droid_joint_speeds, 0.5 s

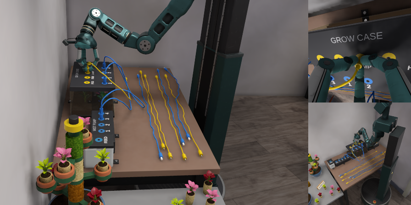R joints 35 27 92 49 -98 137, 501 -155 949, 3 26 -97, -87 -47 -15, 7, tips 0 -12 150, 9 5 150, -11 7 150. Torso joints 722. Base. Camera 954 1228 1529, -46 -77 -45, -88 47 8

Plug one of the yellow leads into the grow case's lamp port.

[0.00, 0.00, -0.01, 0.00, 0.00, 0.00, 0.93, 0.000, -0.054, 0.034, 0.065, 0.036, 0.056, -0.068, 0.039, 0.058, 0.001, 0.000, 0.000, 0.000]
